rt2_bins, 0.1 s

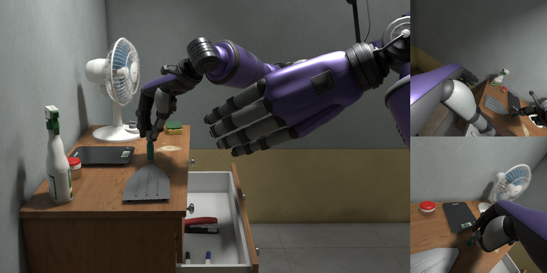R 1025 -269 426, 20 5 -98, 63 -77 9, 11, tips 27 64 217, 43 101 220, 11 102 219, -17 76 97, -39 74 88. L 750 179 630, 43 -75 -50, -80 -57 17, 168, tips 26 18 216, 37 -182 218, 7 -183 219, -22 -184 213, -49 -181 180. Camera 869 1064 858, -2 -95 -32, -100 2 1

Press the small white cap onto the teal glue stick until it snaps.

0 128 128 128 128 128 128 255 128 128 128 128 128 128 128 128 128 128 128 128 128 128 128 128 128 128 128 128 128 0 128 128 128 128 128 128 128 128 128 128 128 128 128 128 128
